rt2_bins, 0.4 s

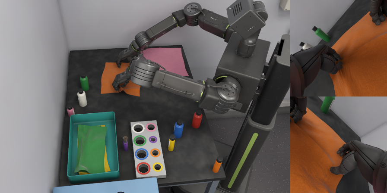R 641 -65 13, 0 0 -100, 92 39 0, 47, tips 13 11 105, 18 70 105, 4 70 105, -10 67 102, -23 67 92. L 581 85 11, 0 0 -100, -92 -39 0, 4, tips 15 -38 98, 17 -52 103, 3 -59 103, -11 -59 102, -23 -61 91. Base. Camera 38 1035 1107, 27 -63 -73, -91 -42 3

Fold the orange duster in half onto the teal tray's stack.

0 128 128 128 128 128 128 163 128 130 128 128 126 128 127 131 128 128 122 128 128 123 128 128 128 127 128 128 128 255 129 124 127 128 134 126 128 134 128 128 134 128 128 134 128 128 128 128
